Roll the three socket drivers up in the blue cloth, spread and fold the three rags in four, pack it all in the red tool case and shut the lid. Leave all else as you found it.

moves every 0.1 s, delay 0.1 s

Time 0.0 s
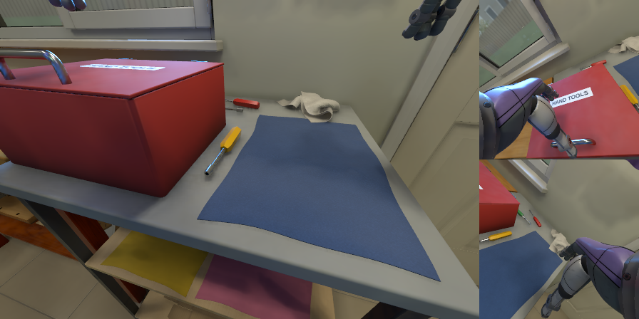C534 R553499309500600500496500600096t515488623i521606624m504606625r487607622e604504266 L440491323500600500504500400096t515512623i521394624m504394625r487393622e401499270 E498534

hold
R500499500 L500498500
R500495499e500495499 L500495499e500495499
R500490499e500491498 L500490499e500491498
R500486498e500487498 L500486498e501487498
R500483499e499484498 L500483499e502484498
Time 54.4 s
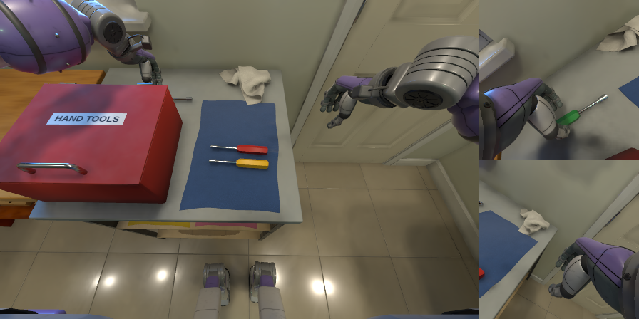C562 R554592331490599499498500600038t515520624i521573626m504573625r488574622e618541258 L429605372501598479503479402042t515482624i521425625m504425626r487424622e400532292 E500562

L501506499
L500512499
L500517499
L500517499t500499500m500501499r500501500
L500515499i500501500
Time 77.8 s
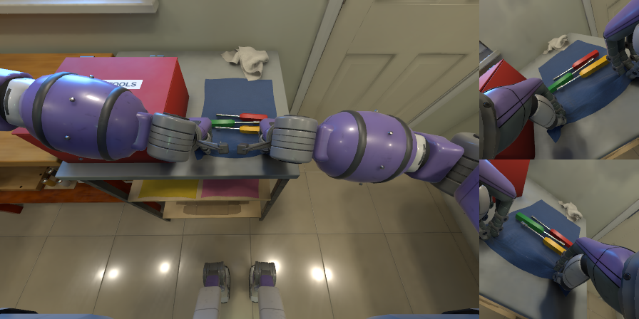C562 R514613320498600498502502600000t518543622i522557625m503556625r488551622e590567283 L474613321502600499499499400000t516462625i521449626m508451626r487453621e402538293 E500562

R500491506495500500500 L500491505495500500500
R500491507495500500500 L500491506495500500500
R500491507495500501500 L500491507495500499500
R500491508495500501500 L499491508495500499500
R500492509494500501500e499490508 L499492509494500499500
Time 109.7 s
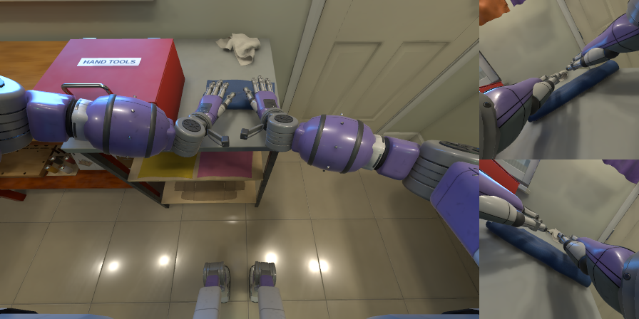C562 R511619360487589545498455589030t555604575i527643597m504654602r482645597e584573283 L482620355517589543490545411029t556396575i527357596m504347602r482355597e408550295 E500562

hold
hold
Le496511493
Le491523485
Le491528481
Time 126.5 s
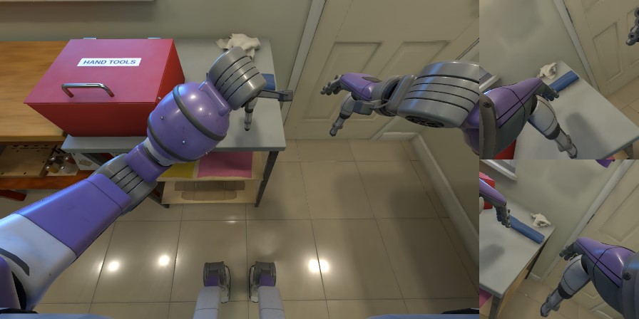C562 R554589333489598517498483598096t516488623i522606624m504606625r487607621e620536255 L502597342504600508497509400096t515512623i521396625m504393625r488393621e441587283 E500562

L500499501e474469524
Le476465523
Le478463522
L500500500e482461521
Le485459519
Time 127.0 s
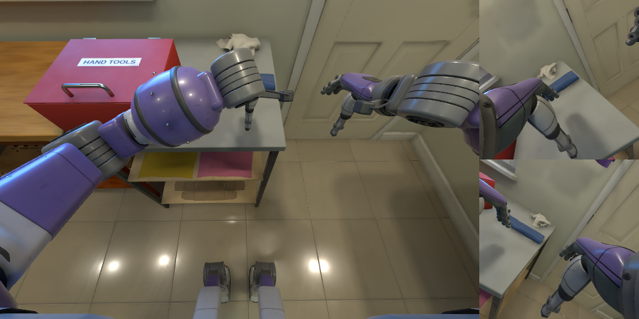C562 R554589333489598517498482598096t515488623i522606624m504606625r487607621e620536255 L503597342504600509497509400096t515512623i521396625m504393625r488393621e430572294 E500562

Le489458517
Le492456516
Le495456514
Le499454513
Le502453511
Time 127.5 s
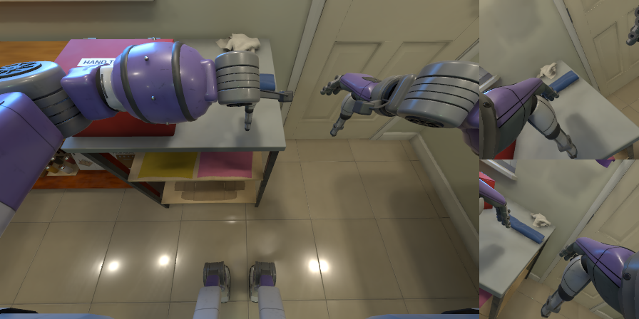C562 R554589333489598517498483598096t515488623i522606624m504606625r487607621e620537255 L503597342504600509497509400096t515512623i521396625m504393625r488393621e425550302 E500562

Le506455509
L500499500e506466505
Le503483502
hold
hold
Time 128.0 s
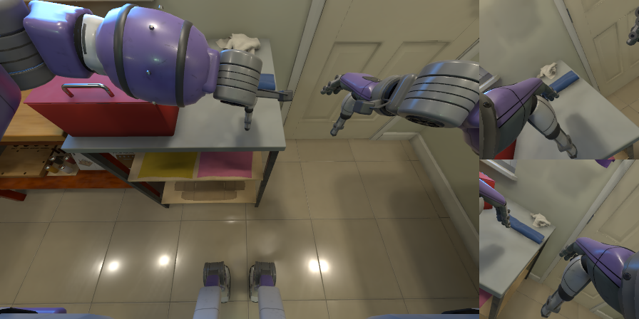C562 R554589333489598517498482598096t515488623i522606624m504606625r487607621e620536255 L502597342504600509497509400096t515512623i521396625m504393625r488393621e427531306 E500562

hold
L500500500
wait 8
B502500500
B511500501
B525501502
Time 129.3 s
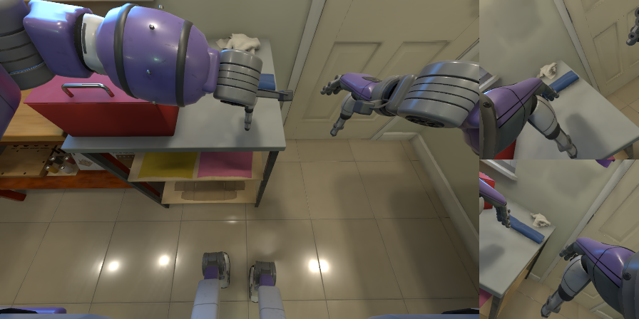C562 R554589333489598517498482598096t515488623i522606624m504606625r487607621e620536255 L502597342504600509497509400096t515512623i521396625m504393625r488393621e427531306 E500562

B539501502
B551502503
B560502504
B564502504
B562501504
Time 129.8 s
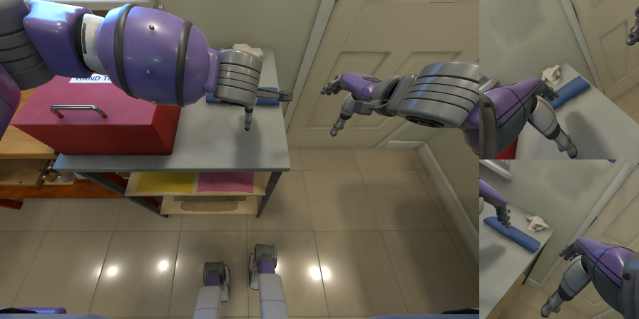C562 R554589333489598517498482598096t515488623i522606624m504606625r487607621e620537255 L502597342504600509497509400096t515512623i521396625m504393625r488393621e427531307 E500562

B558502504
B549502503
B538501502
B525500501
hold
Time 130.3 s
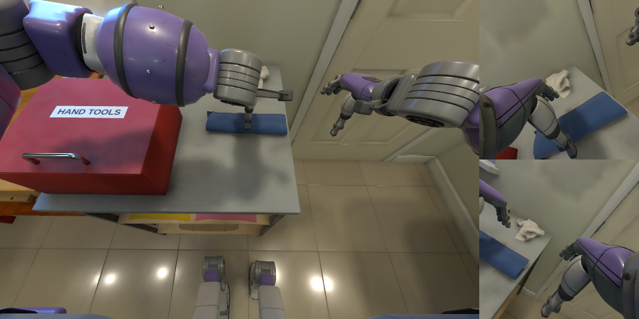C562 R554589333489598517498483599096t515488623i522606624m504606625r487607621e620536254 L503597342504600508497508400096t515512623i521396625m504393625r488393621e427531305 E500562

R501499498
hold
hold
hold
hold
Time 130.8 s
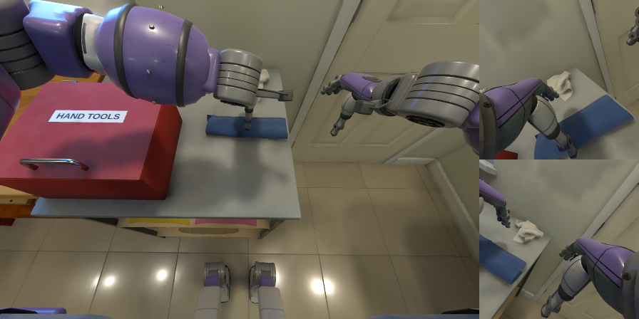C562 R554589333489598517498482598096t515488623i522606624m504606625r487607621e620536255 L503597342504600509497509400096t515512623i521396625m504393625r488393621e427531307 E500562

hold
hold
hold
hold
hold
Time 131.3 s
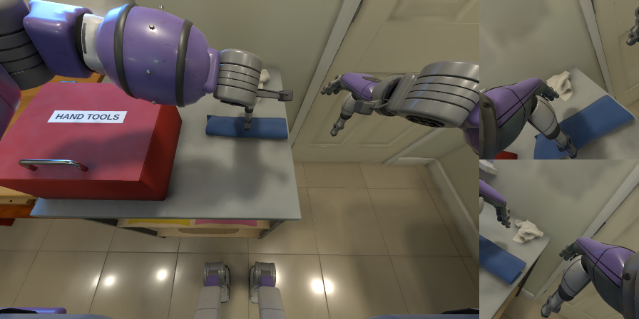C562 R554589333489598517498483598096t515488623i522606624m504606625r487607621e620536255 L502597342504600509497509400096t515512623i521396625m504393625r488393621e427531306 E500562

hold
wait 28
L501501500i499500500m500501500r500502501
L506504499498500501500t500497501i500501500
L511508497496501502500t500491502i500505501m500503500r500505500
L515511496496501502500t500496501i500502500m500505500
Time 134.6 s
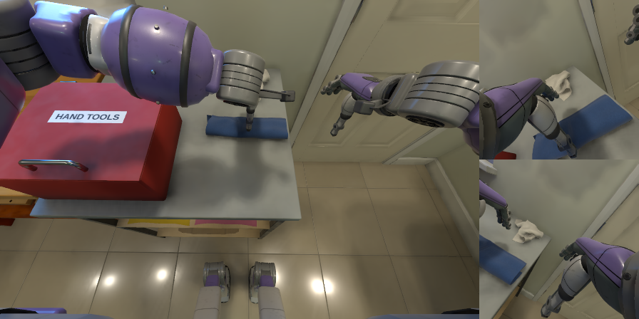C562 R554589333489598517498483598096t515488623i522606624m504606625r487607621e620536255 L504598342503600507497507400096t515511623i521397625m504394625r488395622e428532307 E500562

L515513496496501502500t500492502i500506501r500504500
L513515497496500502500t500500499i500501500m500502500
L509514498497500501500t500498500i500501500r500502500
L505514499t500492501i500504501m500503500
L502514499t499500500i500499500m500501500r500502500e504505500
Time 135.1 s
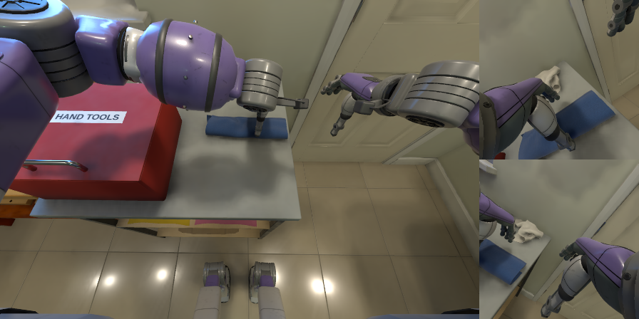C562 R554589333489598517498483598096t515488623i522606624m504606625r487607621e620536255 L510605340500600500496500400089t515504625i521402626m504399625r488400622e436536308 E500562

L500514500t500496500i500502500m500502500
L500514500t500504499i500499499m500502500
L500514500t500498500i500501500
L499513500t500503499i500499499
L499510501i500499500
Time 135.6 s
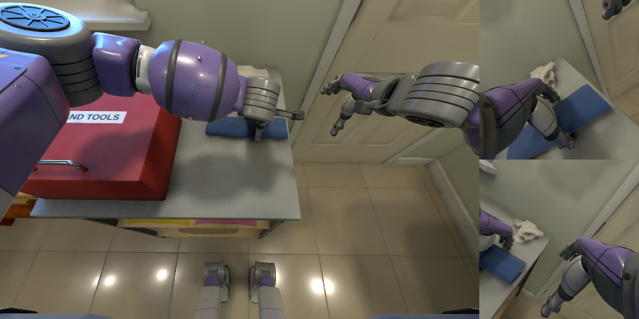C562 R554589333489598517498483598096t515488623i522606624m504606625r487607621e620536255 L510612340500600500496500400084t515501625i521403626m504402625r488402622e437540308 E500562

L500508500
hold
hold
L500500500
hold
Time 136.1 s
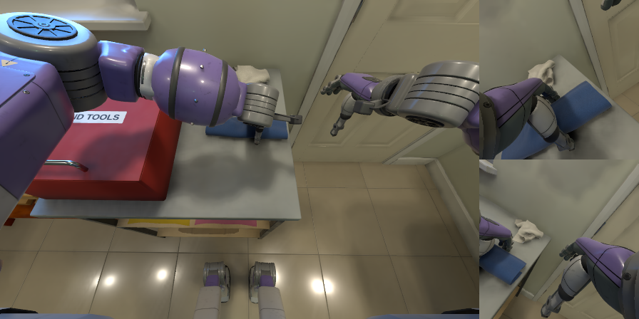C562 R554589333489598517498483598096t515488623i522606624m504606625r487607621e620536255 L510615340500600500496500400086t515503624i521402626m504402625r488402622e438542308 E500562

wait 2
Lt500498500i500501500m500502500r500501500
Lt500496501m500501500r500502500
Lt500491501i500503500m500502500r500505500
Lt500497500m500504500r500503500
Lt500498500i500501500m500501500r500503500
Lt500493500i500504500m500504500
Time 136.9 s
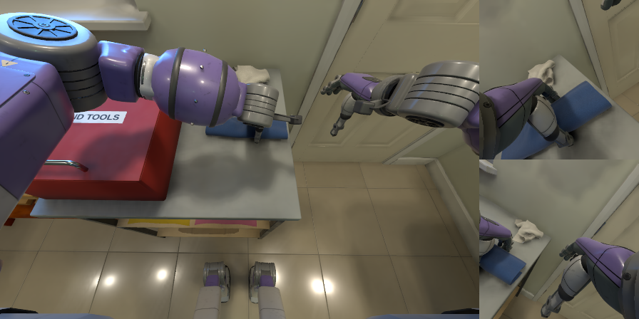C562 R554589333489598517498483598096t515488623i522606624m504606625r487607621e620536255 L510615340500600500496500400077t515497625i521405626m504405625r488406622e438542308 E500562

Lt500500499i500503500r499502500
Lt500501500i500504500m500504500r499503500
Lt500497500r500506500
Lt500488500i500505500m500504500
Lt501481499i500508500m500505500
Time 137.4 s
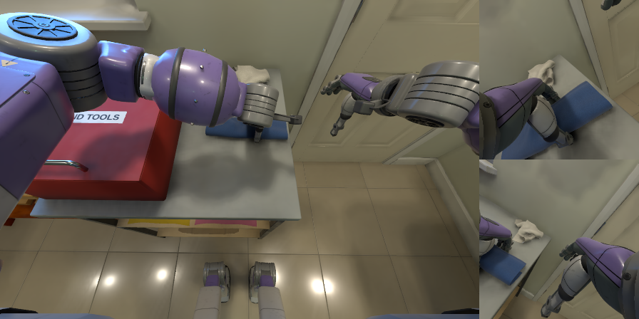C562 R554589333489598517498483598096t515488623i522606624m504606625r487607621e620536255 L510615340500600500496500400072t515496625i521409626m504409625r487410622e438542308 E500562

Li500508500m500505500r500503500
Lt500490499m500505500r500505500
Lt500493500i500505500m500504500
Lt500495500i500504500m500503500
Lt500496500i500502500r500504500
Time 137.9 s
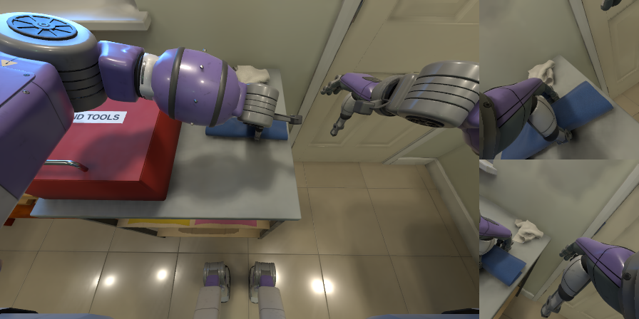C562 R554589333489598517498483598096t515488623i522606624m504606625r487607621e620536255 L510615340500600500496500400063t515490624i521412625m504412625r488414622e438542308 E500562

Lt500496500m500502500
Lt500497500i500501500m500501500
Lt500498500
hold
Lt500495500i500502500m500502500
Lt500488499i500505500m500504499
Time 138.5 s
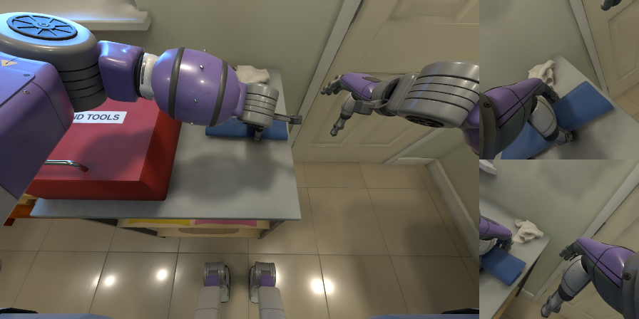C562 R554589333489598517498483598096t515488623i522606624m504606625r487607621e620536255 L510615340500600500496500400065t516492625i521412625m504412625r488415622e438542308 E500562

Lt500482498i500509500m500506499
Lt500481498i500510500
Lt500481498m500506500
Lt500481498i500510500m500506500r500505500
hold
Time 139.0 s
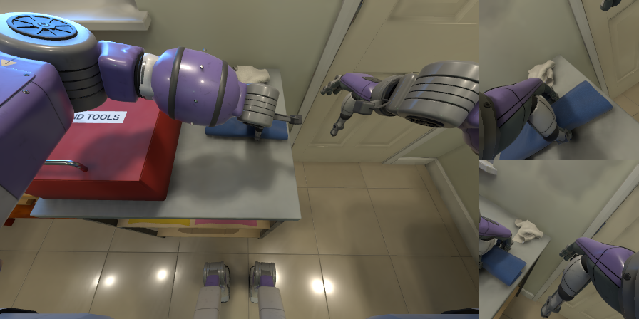C562 R554589333489598517498483598096t515488623i522606624m504606625r487607621e620536255 L510615340500600500496500400061t516489624i521414625m504414625r487415622e438542308 E500562

hold
Lr500503500
hold
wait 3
L500499500
L500497500
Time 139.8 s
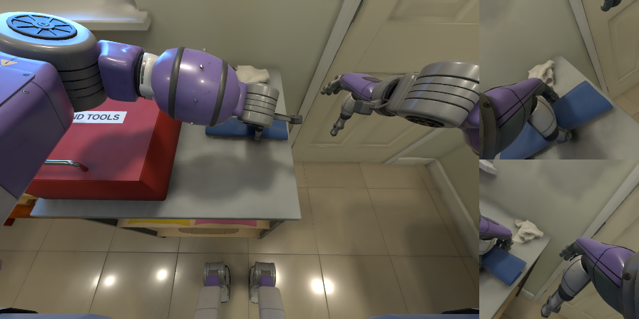C562 R554589333489598517498483598096t515488623i522606624m504606625r487607621e620536255 L510615340500600500496500400060t516490624i521414625m504414625r487415622e438542308 E500562

L500494501
L499493501t501481498i500510500m500506500
L499490501t501486497i500510499m500508499r500503500
L499488500t501490498i500510499m500508499
L500487500t500491498i500509498m500508499r500503500e499489501
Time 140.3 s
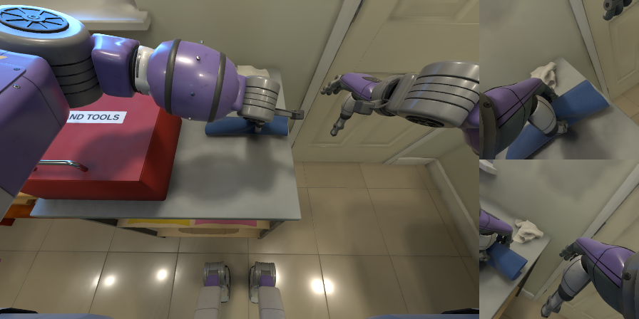C562 R554589333489598517498483598096t515488623i522606624m504606625r487607621e620536255 L510611340500600500496500400031t516470622i521426625m504423625r487419622e437540308 E500562

L500486501t500492499i500507499m500506500r500503500
L500484503t500491498i500508499m500505500
L499482505r500503499
L499478508t501489497i499509498m500505499
L498477510i499509498m500506499r500502500
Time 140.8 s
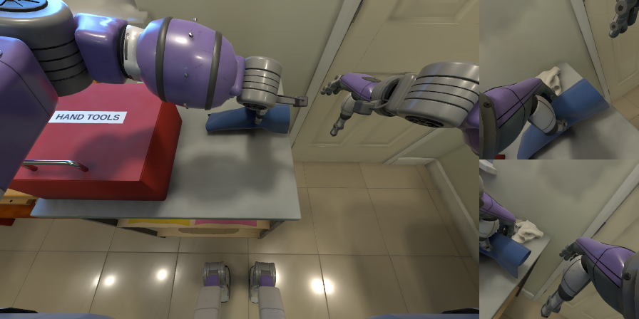C562 R554589333489598517498483598096t515488623i522606624m504606625r487607621e620537255 L510603342500600500496500400026t515469623i521429625m504428625r487423621e436535308 E500562

L498476511r500502500
L498477512t501488497e497484500
L498480510i500509498r500502500
L499484509
L500491505t501487496m500506498r500502500
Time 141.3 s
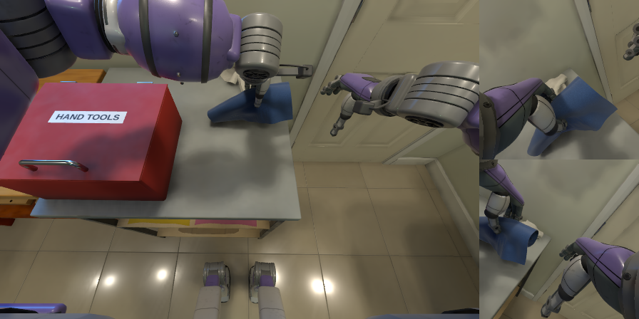C562 R554589333489598517498483598096t515488623i522606624m504606625r487607621e620536255 L509592347500600500496500400025t515469623i521429625m504429626r487426621e434528308 E500562

Li500509498
Lr500502500
hold
Lr500502500
hold
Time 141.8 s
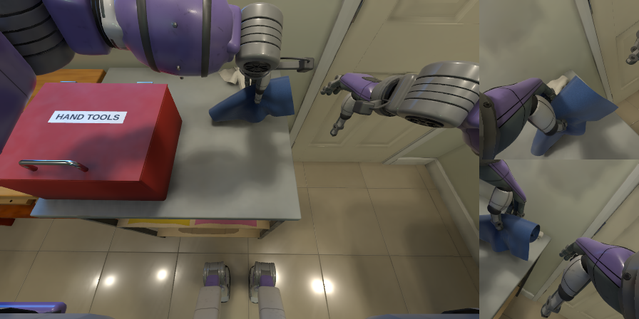C562 R554589333489598517498483598096t515488623i522606624m504606625r487607621e620536255 L509591348500600500496500400025t515469623i521429625m504429626r487428621e434527308 E500562

Lr500502500
hold
Lr500502500
hold
Lr500502500
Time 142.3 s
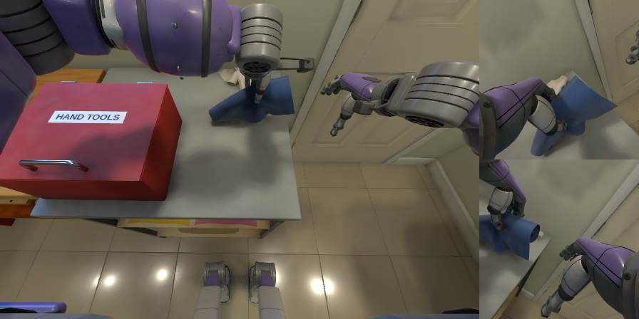C562 R554589333489598517498483598096t515488623i522606624m504606625r487607621e620536255 L509591348500600500496500400025t515469623i521429625m504429626r487430621e434527308 E500562

hold
hold
Lr500502499
L500499500500500501500t501484495i499511498m500507498r500503499
L500497501500500503500t502482494i499512497
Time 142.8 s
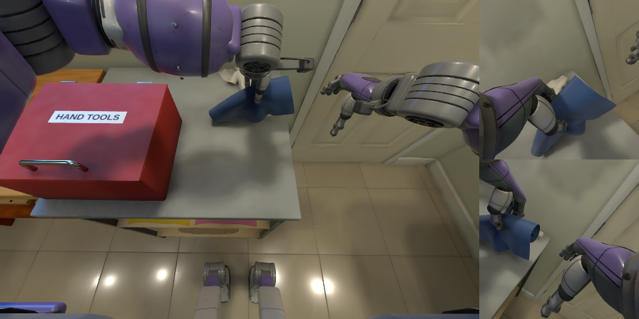C562 R554589333489598517498483598096t515488623i522606624m504606625r487607621e620536255 L509591348500600500496500400025t515469623i521429625m504430626r487431621e434527308 E500562

L500495502500500506500t502481494
L500493503500499509500i500513497m500507497
L501492504500499510500
L501491505501499512500
L501491505501499513500
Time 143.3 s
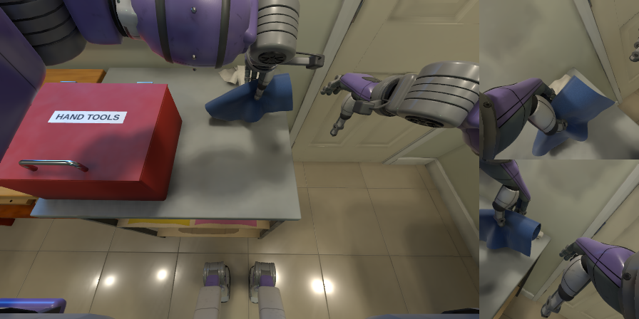C562 R554589333489598517498483598096t515488623i522606624m504606625r487607621e620536255 L509588349487599500497499400024t516469624i521430625m504430625r487432621e440525309 E500562

L501491505501499512500
L501491505500498512500
L500492504500498512500r500502500
L501492504500499511500e520490498
L501494503501500508500
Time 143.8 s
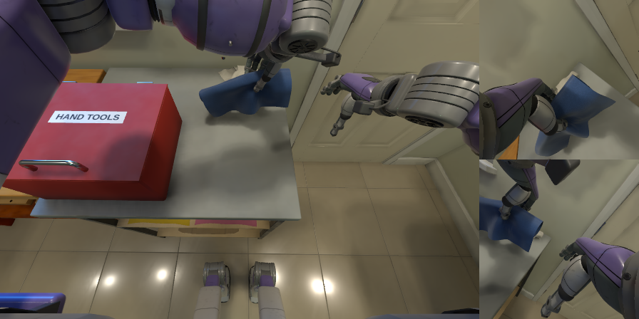C562 R554589333489598517498483598096t515488623i522606624m504606625r487607621e620537255 L508584352466594500499499400024t516469624i521430625m504430625r487433621e451521309 E500562

L501495502501500506500r500502500
L500497501
L500498501500500502500
Lr501502499
Lr501503499
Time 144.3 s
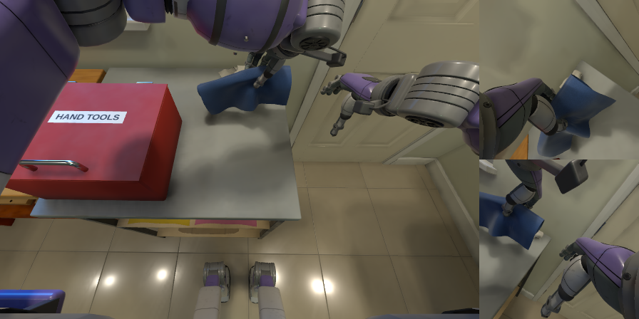C562 R554589333489598517498483598096t515488623i522606624m504606625r487607621e620536255 L508582353459591500499500400024t516469624i521430625m504430625r487434621e456519309 E500562

hold
Lt501480493m500507498r500501500
Lr500501500
hold
hold
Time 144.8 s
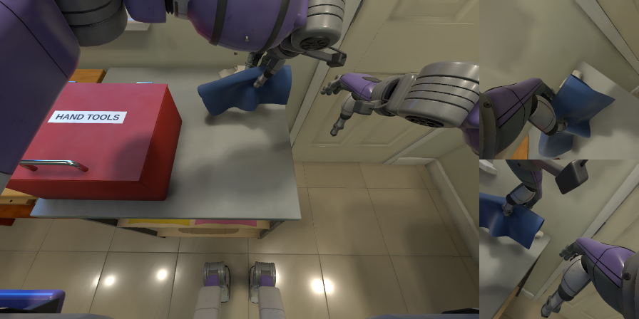C562 R554589333489598517498483598096t515488623i522606624m504606625r487607621e620536255 L508582353459591500499500400024t516469623i521430625m504430626r488435621e456519309 E500562

Lr500502500
Lm501508497
hold
Lr500502499
hold
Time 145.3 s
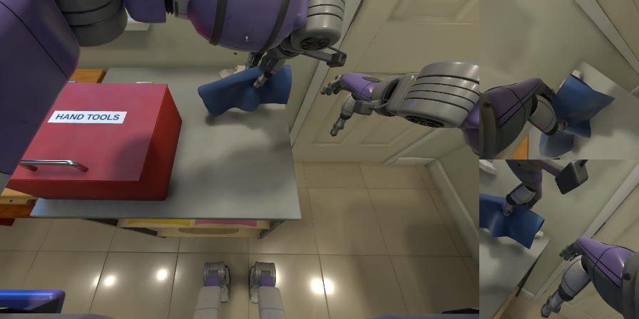C562 R554589333489598517498483598096t515488623i522606624m504606625r487607621e620536255 L508582353459591500499500400024t516469623i521430625m504430626r488435621e456519309 E500562

hold
L499497506500500501500
L498495512500500502500
L498493516500500502500r500501500
L497492518500500503500
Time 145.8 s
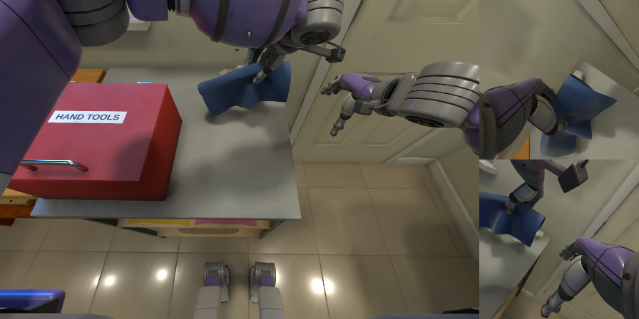C562 R554589333489598517498483598096t515488623i522606624m504606625r487607621e620536255 L507581356458591500499500400024t516469623i521430625m504430626r488436621e457519308 E500562

L496492520500500503500e506509501
L495492521501500503500r500502500e503513501
L493493522501500503500e503513501
L492493521501500503500e503510500
L492495520500500502500r500502499e504511500
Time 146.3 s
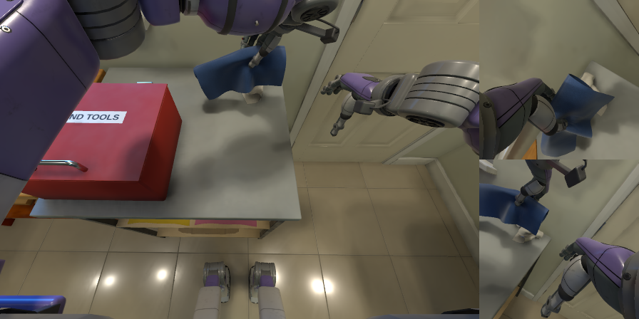C562 R554589333489598517498483598096t515488623i522606624m504606625r487607621e620536255 L505577367453588500500500400024t516469623i521430625m504430626r487436621e459522308 E500562

L491496519500500502500e503511500
L490499518e501511500
L487500517
L484499516
L480499516501500501500
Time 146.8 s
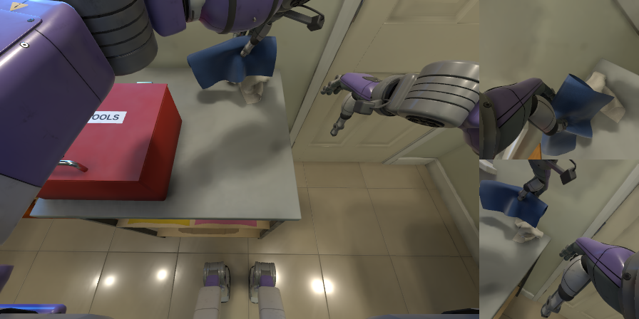C562 R554589333489598517498483598096t515488623i522606624m504606625r487607621e620536255 L499576376451587500500500400024t516469623i521430625m504430626r487437621e460528309 E500562

L478500516
L475500516500500501500
L474500516
L472500515
L471501514
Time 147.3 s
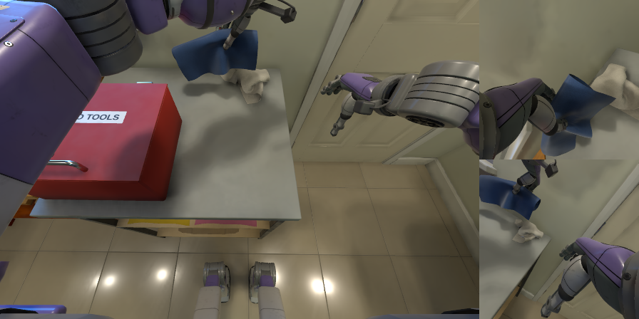C562 R554589333489598517498483598096t515488623i522606624m504606625r487607621e620536255 L486576385451587500500500400024t516469623i521430625m504430626r487437621e455528309 E500562

L471501513
L470501512
L471500511501500501500e484498500
L472500510e485497500
L474500509
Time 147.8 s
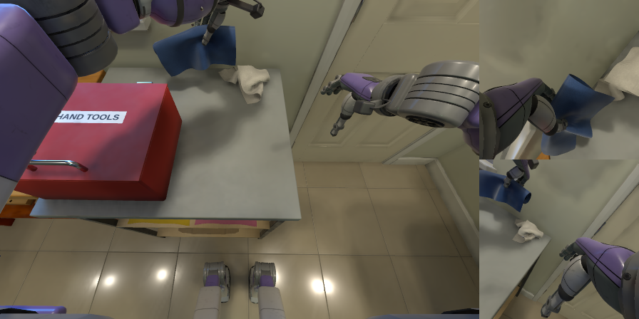C562 R554589333489598517498483598096t515488623i522606624m504606625r487607621e620536255 L471577391450587500500500400024t516469623i521430625m504430626r487437621e446529309 E500562

L474502507
L473503507
L472505507
L471506506
L470507506
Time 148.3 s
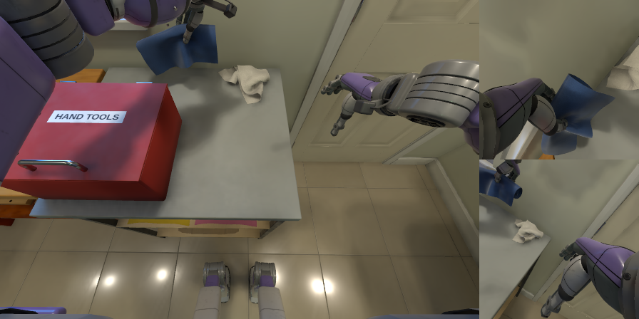C562 R554589333489598517498483598096t515488623i522606624m504606625r487607621e620536255 L457578395450587500500500400024t516469623i521430625m505430626r487437621e438529309 E500562

L469508506
L471509505
L473510504
L476510504e492503499
L480510504e494502498
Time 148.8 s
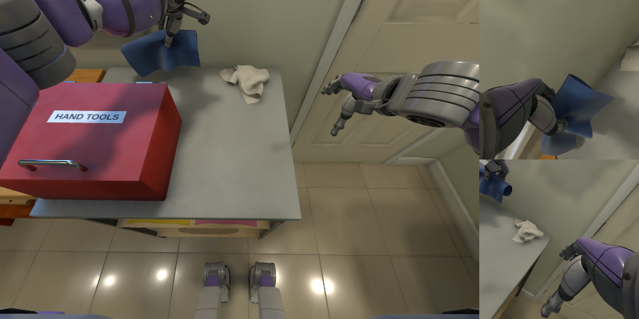C562 R554589333489598517498483598096t515488623i522606624m504606625r487607621e620536255 L442583398450587500500500400024t516469623i521430625m505430626r487437621e430532307 E500562

L485510502
L490512501
L494511500499500500500
L497511499
L499512497
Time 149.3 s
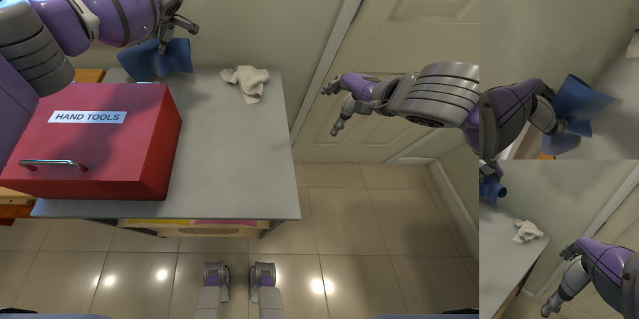C562 R554589333489598517498483598096t515488623i522606624m504606625r487607621e620536255 L435590399450587500500499400024t516469623i521430625m505430626r487437621e428535306 E500562

L498513496499500501500
L498514495
L499513495498500500500
L499513494
L499513494499500500500
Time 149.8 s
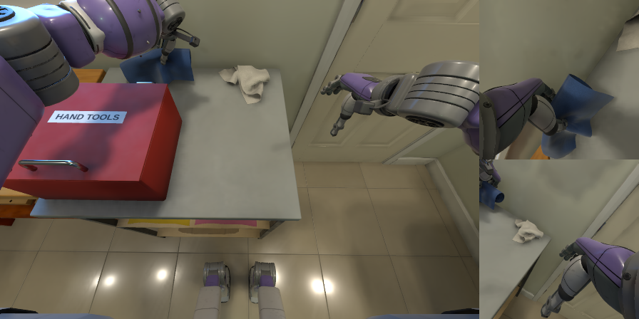C562 R554589333489598517498483598096t515488623i522606624m504606625r487607621e620536255 L434597396450587498500497400024t516469623i521430625m505430626r487437621e428538306 E500562

L500513492499500500500
L501512491498500500500
L500511490498500499500
L499512489
L499511489499500499500
